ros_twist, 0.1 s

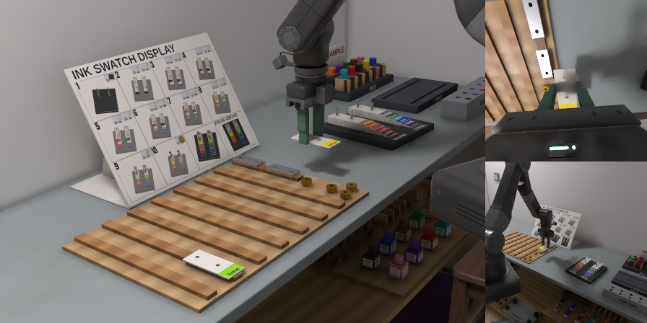R 468 178 93, 0 1 -100, 34 -94 -1, 39. Base. Camera -626 911 566, 82 -43 -37, -48 -88 -4

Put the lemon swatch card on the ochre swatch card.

twist: {linear: {x: 0.156, y: -0.186, z: -0.002}, angular: {x: 0.00, y: 0.00, z: 0.00}}
gripper: {position: 0.000}
cmd_vel: {linear: {x: 0.000, y: 0.000}, angular: {z: 0.00}}
